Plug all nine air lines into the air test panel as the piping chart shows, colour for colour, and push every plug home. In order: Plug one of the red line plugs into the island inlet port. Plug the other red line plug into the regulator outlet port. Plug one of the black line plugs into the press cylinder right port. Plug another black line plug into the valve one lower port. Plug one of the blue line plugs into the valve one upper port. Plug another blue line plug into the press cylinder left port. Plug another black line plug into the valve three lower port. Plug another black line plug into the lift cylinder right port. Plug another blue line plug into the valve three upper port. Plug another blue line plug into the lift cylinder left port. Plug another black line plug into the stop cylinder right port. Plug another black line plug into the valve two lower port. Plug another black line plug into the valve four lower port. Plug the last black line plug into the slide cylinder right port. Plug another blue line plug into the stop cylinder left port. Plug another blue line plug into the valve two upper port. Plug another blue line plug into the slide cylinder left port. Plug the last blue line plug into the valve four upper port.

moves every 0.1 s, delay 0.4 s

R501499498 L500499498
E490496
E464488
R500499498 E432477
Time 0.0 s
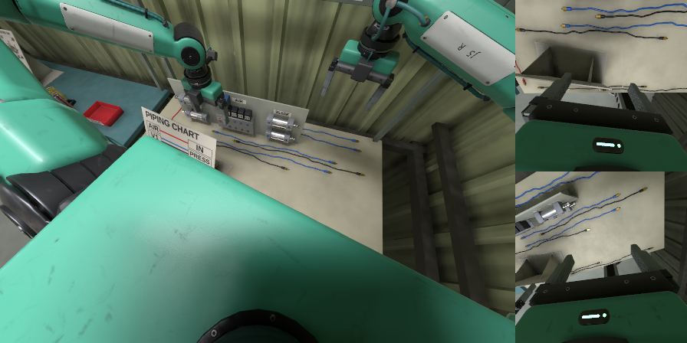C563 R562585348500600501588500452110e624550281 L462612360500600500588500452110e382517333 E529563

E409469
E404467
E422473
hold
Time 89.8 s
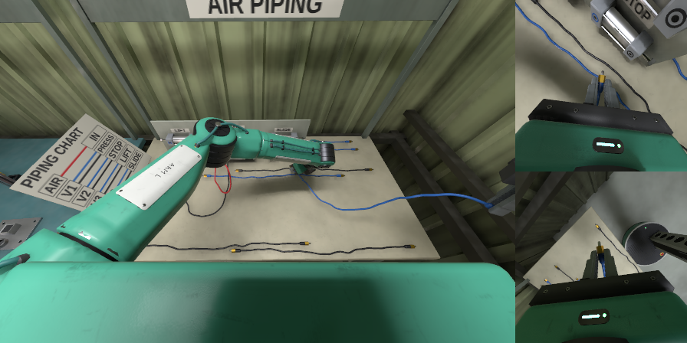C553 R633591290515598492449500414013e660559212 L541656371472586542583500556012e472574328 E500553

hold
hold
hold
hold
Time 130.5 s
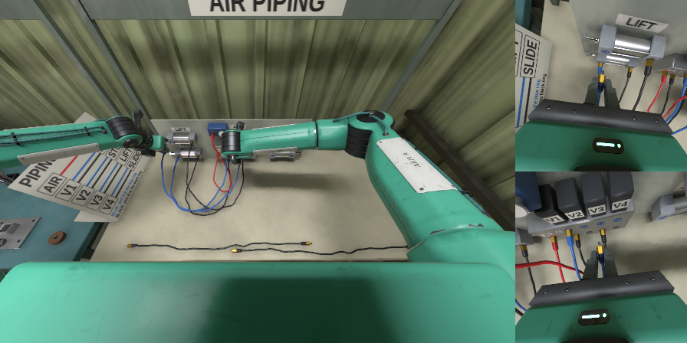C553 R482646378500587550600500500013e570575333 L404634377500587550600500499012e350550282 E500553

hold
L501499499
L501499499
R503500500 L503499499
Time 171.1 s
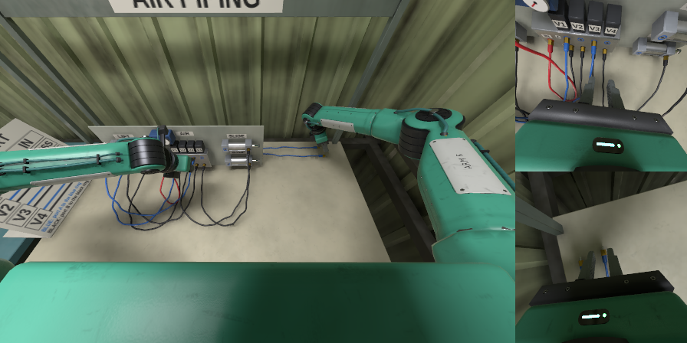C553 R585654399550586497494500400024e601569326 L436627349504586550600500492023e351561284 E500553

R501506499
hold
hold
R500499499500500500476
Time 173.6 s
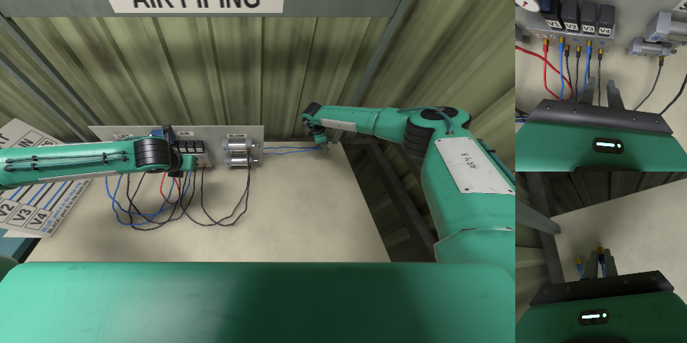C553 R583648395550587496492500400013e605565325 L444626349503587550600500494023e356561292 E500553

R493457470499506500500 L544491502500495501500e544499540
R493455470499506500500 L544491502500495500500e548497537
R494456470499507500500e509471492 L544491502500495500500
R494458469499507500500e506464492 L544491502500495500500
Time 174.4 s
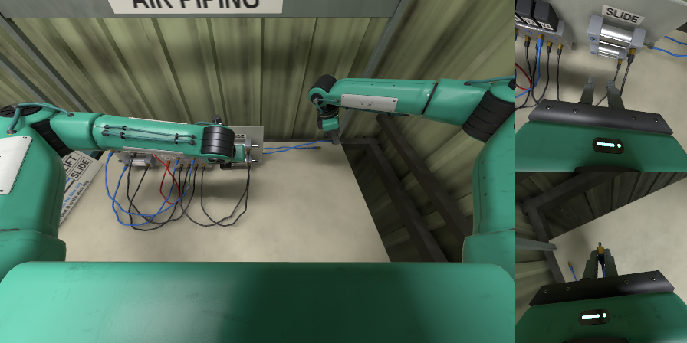C553 R578616372548587488476500403013e618548317 L479620351496587549600500508023e386561321 E500553

R494470456499507500500e507472484 L544491502500495500500
R494470455499507500500e506471483 L543491502501495500500
R493470456499506500500e507476483 L542492502501495499500
R493471456499506500500e509483483 L539495503500495499500
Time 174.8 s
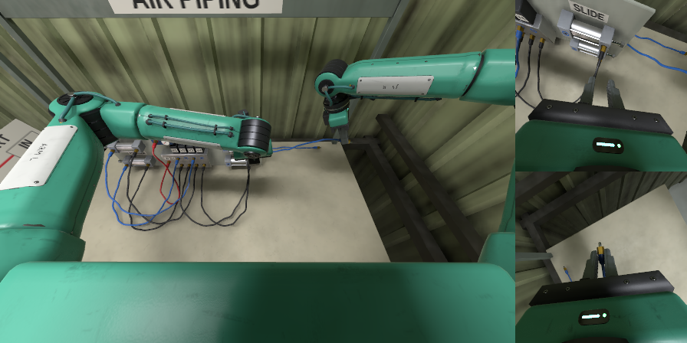C553 R576601356547587485468501405013e622532312 L498616353492587549599500516023e407561331 E500553

R493471456499506500500e506479482 L533501506500495500500
R492471456499506500500e503473480 L522514511500496500500
R492470456500507500500e504476479 L511527515500497499500
R492470456500507500500e506483480 L501538520
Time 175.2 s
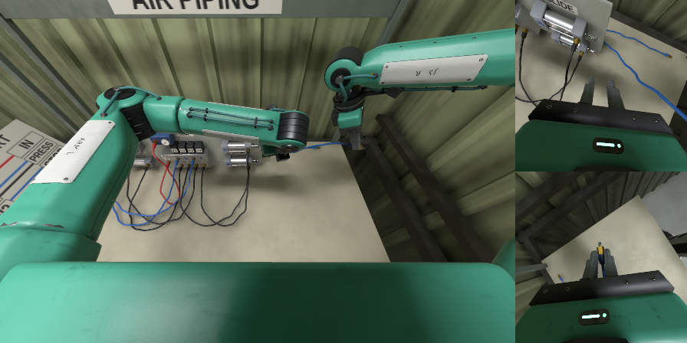C553 R573589338546587480460500409013e626520303 L517613354488587549597500523023e428560335 E500553

R492470455499506500500e506485480 L497546523
R493471456499506500500 L495549525501500500500
R493472458499506500500 L495549524
R494476464499505500500 L495546523
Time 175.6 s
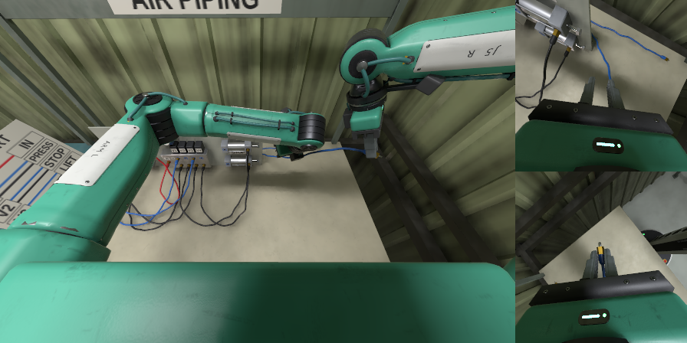C553 R570575317543587476450501413013e629508292 L525624361485587547596500529023e441566335 E500553

R495481472499504500500 L495542521e504522495
R496489483499503500500 L496530515e505512497
R497494492 L497519509e503508498
hold
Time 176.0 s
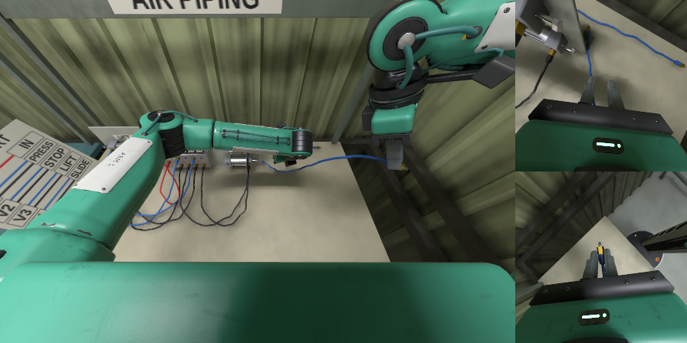C553 R569565301542587473445500417013e631504285 L524642371484587548596501530023e442574334 E500553

L498502500
hold
hold
hold
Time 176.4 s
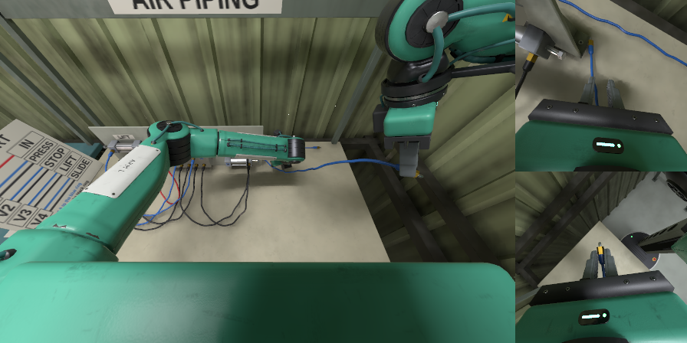C553 R568561296541587470442500419013e632501281 L523654377485586548596501529023e444581333 E500553

hold
R498499499 L498499499
R497499498 L497499499
R497499498
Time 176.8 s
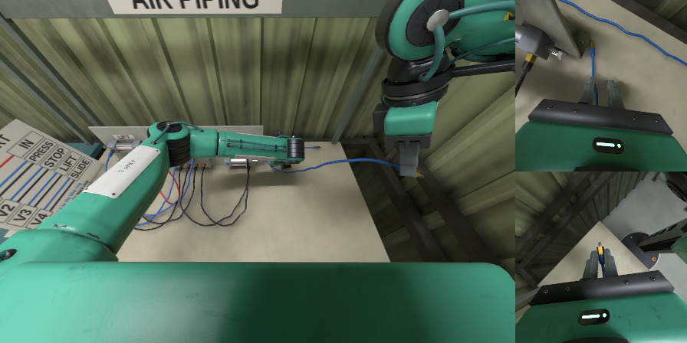C553 R568561296541587471442500419013e632501281 L523654377485586548596500529023e443581333 E500553

hold
hold
R504499496
R511498493500501500500e511504490
R521497489e519510481
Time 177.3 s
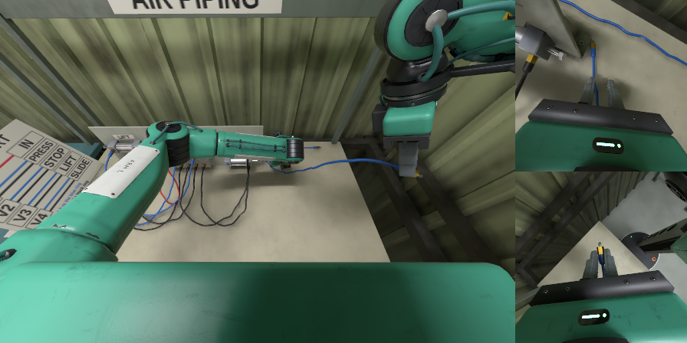C553 R567561296541587471442500419013e632501281 L522654377485586548596500529023e443581333 E500553

R529496485501502500500
R534495483e529521468
R534495483500502499500e523510462
R529496486499502499500e515501461
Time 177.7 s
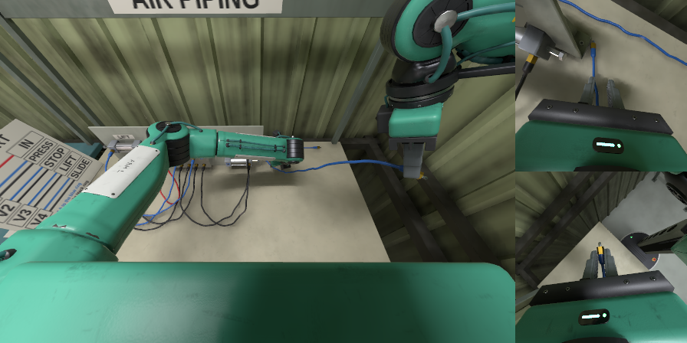C553 R570561294540587470441499419013e634502279 L523654377485586548596500529023e443581332 E500553

R520499490e508498469
R510506496500501499500e505504488
R502514501e505511506
R498520505
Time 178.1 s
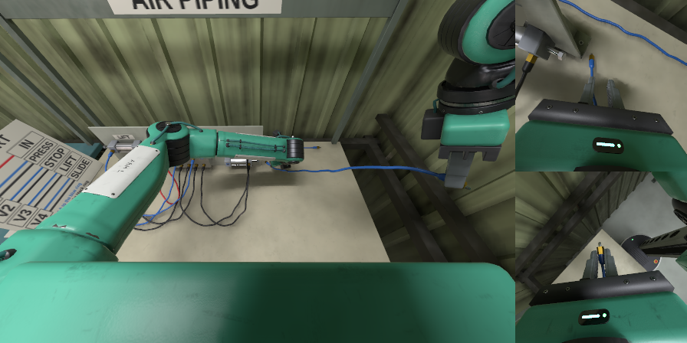C553 R584560288539587470439500421013e645509264 L522654377485586548596500529023e442581333 E500553

R496521505
R496516503
R497508500
R497502499
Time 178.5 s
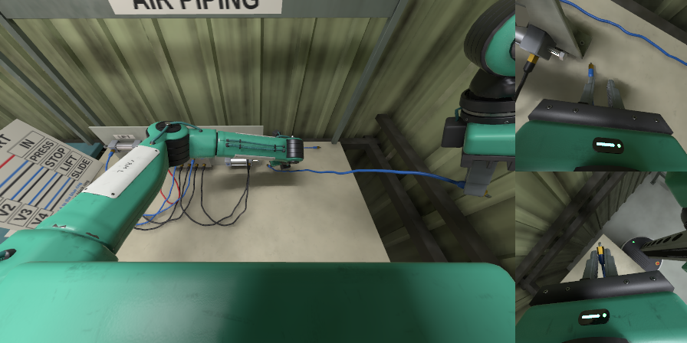C553 R590563287539587469437500422013e649511258 L522654378485586548596500529023e443581333 E500553

R498500499
hold
hold
hold
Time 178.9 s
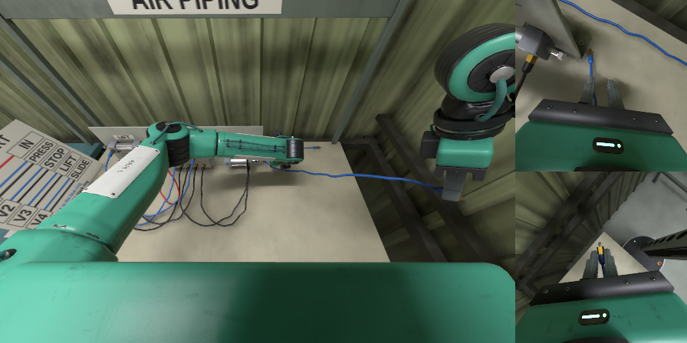C553 R589570288539586468438500422013e648513261 L522654377485586548596500529023e443581333 E500553

hold
L499498497500503500500
L499498496500506500500
L499498494500511499500
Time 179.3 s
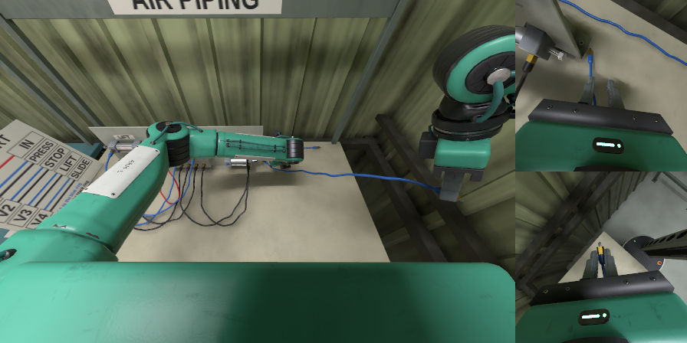C553 R589571289539587469438500422013e648513262 L522654377485586548596500529023e443581333 E500553

L499498492500515499500
L499498491500518500500
L499498490500519500500
L499498490500520500500e483492501
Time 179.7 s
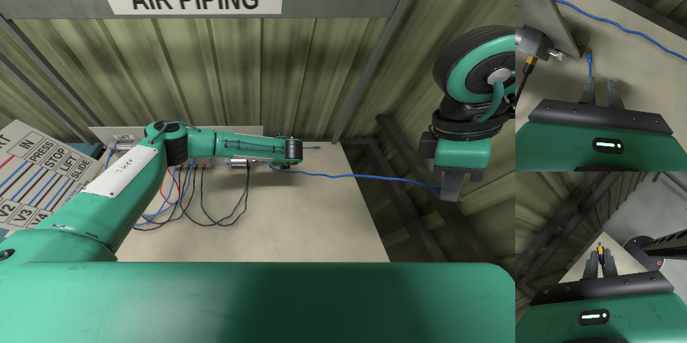C553 R589571289539587469438500422013e648513262 L523654376488586549597500523023e441581333 E500553

L499498490500519500500e484491501
L500498490500517500500e486495500
L499498491500515499500e487496500
L499498493500511499500
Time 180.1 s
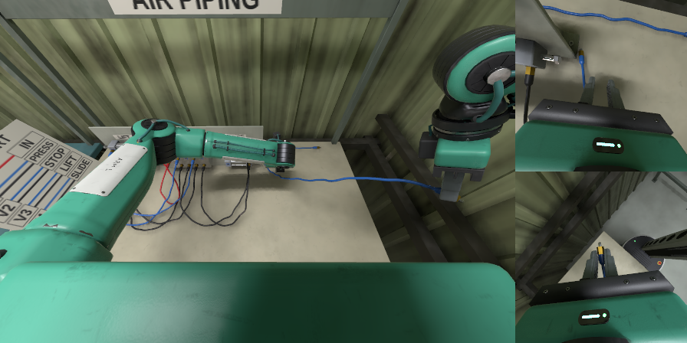C553 R589571289539587469438500422013e648513262 L523654373502587550600500496023e434580333 E500553

L499499496500506500500
L500499498500503500500
hold
hold
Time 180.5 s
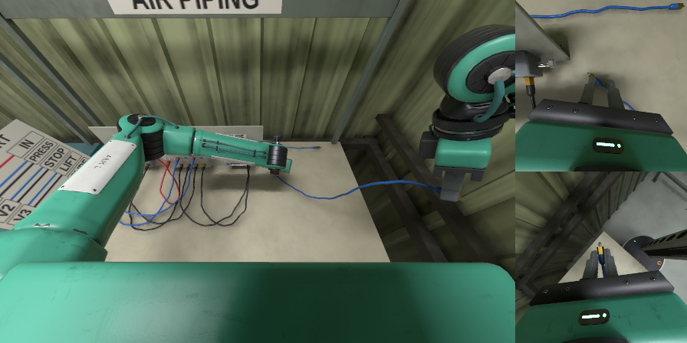C553 R589570289539587469438500422013e648513262 L523653369515586548596500471023e427576334 E500553

hold
hold
hold
hold
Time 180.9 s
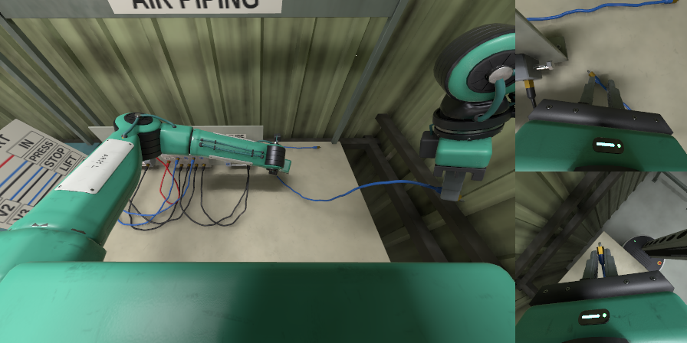C553 R589570289539587469438500422013e648513262 L523653369516586548595500468023e426575334 E500553

hold
L498500499500497500500
L498500501500493500500
L499500502500489500500
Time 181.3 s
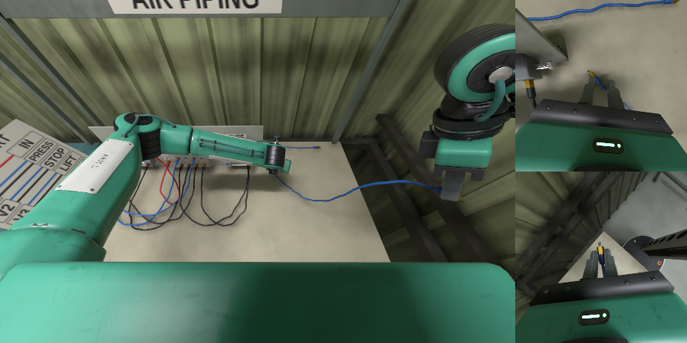C553 R589570289539587469438500422013e648513262 L523653369516586548595500468023e426575334 E500553

L498500503500485500500
L497501503500482500500
L497500503500481500500e516505500
L498500503500481500500
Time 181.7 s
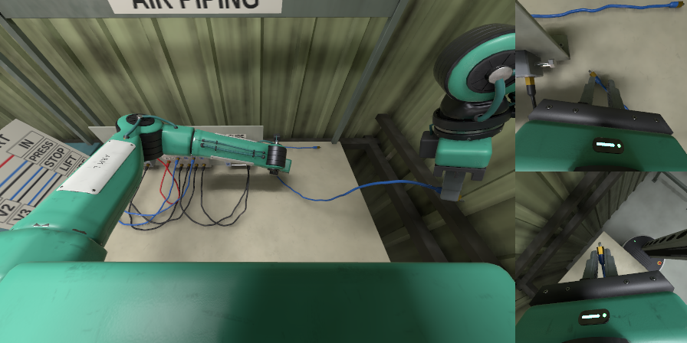C553 R589570289539586469438500422013e649513262 L523653369511587549597500477023e428577333 E500553

L497500503500481500500
L497501502500481500500
L497501502501480500500
L497501502500480500500e519505498
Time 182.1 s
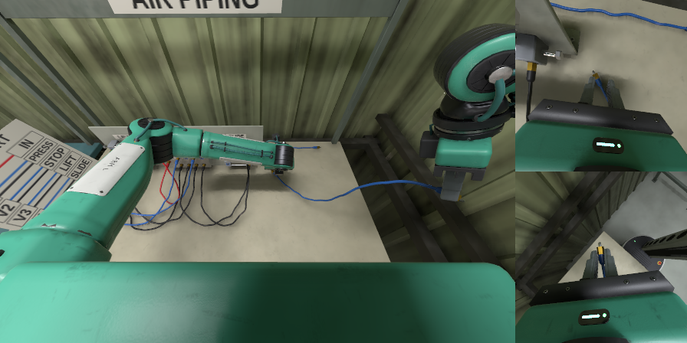C553 R589570289539587469438500422013e648513262 L522654371499587550600500501023e433579333 E500553

L497501502500481500500
L498499502500482501500
L498500501500483501500
L498500501500487500500
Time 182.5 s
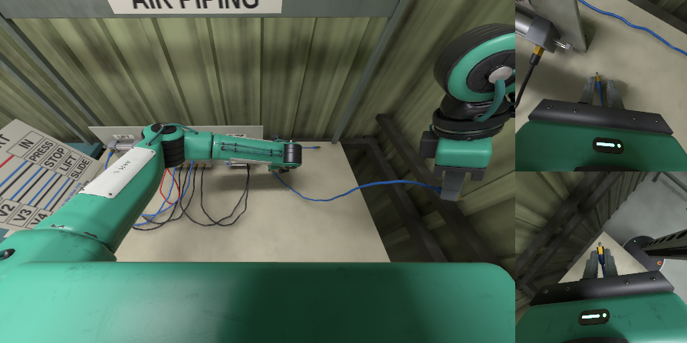C553 R589570289539587469438500422013e648513262 L521655372485587548595500530023e439582333 E500553

L498500500501492500500
L498499500501496500500
hold
hold
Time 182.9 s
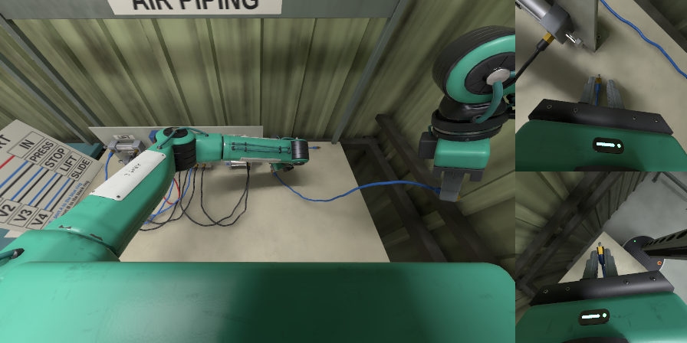C553 R589571289539587469438500422013e648513262 L520656374472587541583501556023e447586331 E500553

hold
L500506498
L500514497500501500500
L500521496
L500522496500501500500e505510496
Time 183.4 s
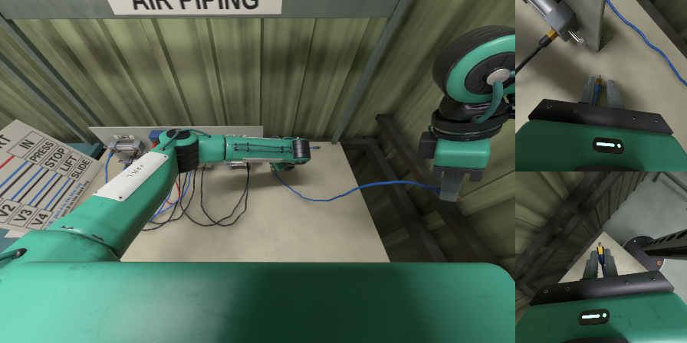C553 R589571289539587469438500422013e648513262 L520656374470586541581500559023e448586331 E500553

L499518498e504507497
L499510499e503505498
L499505499e502504498
Le501501499
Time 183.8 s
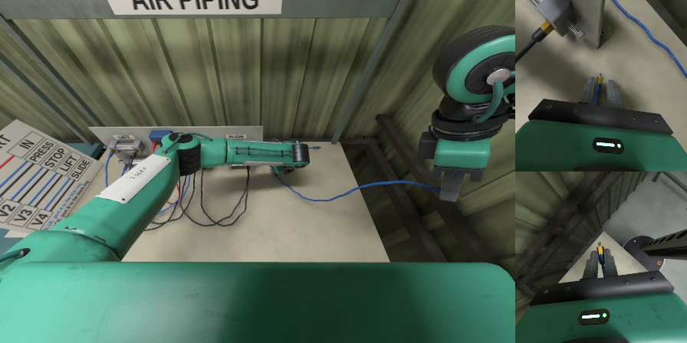C553 R589571289539587469438500422013e648513262 L520661373470586541581501558023e449589330 E500553

hold
L499498499500500499476
hold
L499499499500500500500
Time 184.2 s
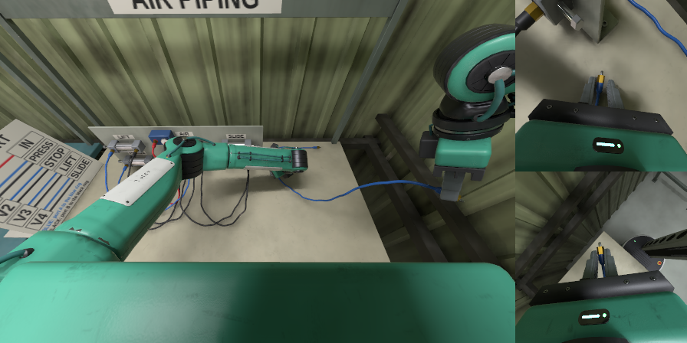C553 R589570289539587469438500422013e648513262 L520667373471586541582501558023e450591329 E500553

hold
hold
L499494498
L500487497500502500500
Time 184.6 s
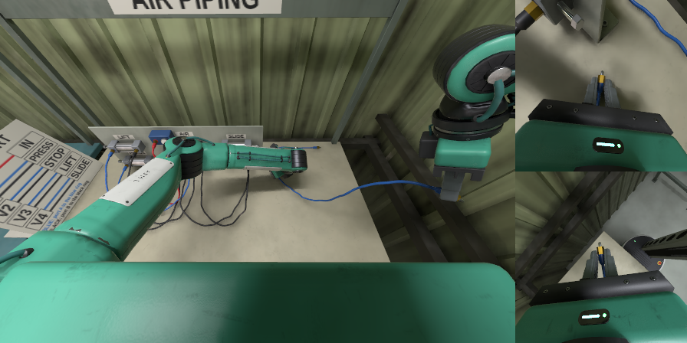C553 R589570289539587469438500422013e648513262 L520667373471587541582500558013e449591329 E500553

L501476493500506500500
L503467487500510500500
L503464485500512500500e487480507
L503468485500512500500e491478507
